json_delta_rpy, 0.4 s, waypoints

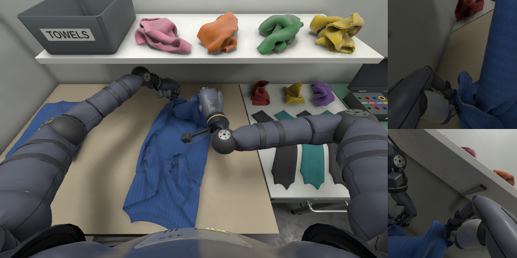R 546 -27 203, 77 15 -62, 61 12 78, 0, tips 15 39 125, 21 52 126, 6 54 127, -13 47 122, -27 49 109. L 695 99 66, 13 -5 -99, -58 80 -12, 2, tips 16 -34 125, 22 -50 126, 7 -50 128, -13 -47 122, -28 -49 109. Base. Head 0 54. Camera 123 0 597, 58 0 -81, 0 -100 0

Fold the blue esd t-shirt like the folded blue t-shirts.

{"right": {"position": {"x": -0.1, "y": 0.0, "z": -0.1}, "thumb": {"thumb_x": 4.3, "thumb_y": 37.2, "thumb_z": -19.3}, "index": {"index_x": -2.3, "index_y": -23.5, "index_z": -10.8}, "middle": {"middle_x": -1.0, "middle_y": -14.2, "middle_z": -7.3}, "ring": {"ring_x": 0.0, "ring_y": -0.1, "ring_z": 0.0}, "little": {"little_x": 0.1, "little_y": 0.7, "little_z": 0.0}}, "left": {"position": {"x": -1.9, "y": 6.0, "z": 1.9}, "rotation": {"roll": -1.5, "pitch": -1.1, "yaw": 1.7}, "grip": 0.00, "thumb": {"thumb_x": 4.2, "thumb_y": -37.2, "thumb_z": -17.9}, "index": {"index_x": -3.6, "index_y": 19.7, "index_z": -9.9}, "middle": {"middle_x": -2.8, "middle_y": 13.2, "middle_z": -7.7}, "ring": {"ring_x": 0.0, "ring_y": 0.1, "ring_z": 0.0}, "little": {"little_x": 0.1, "little_y": -0.7, "little_z": 0.0}}, "base": {"forward": -0.2, "left": 0.0, "turn_left": 0.0}}
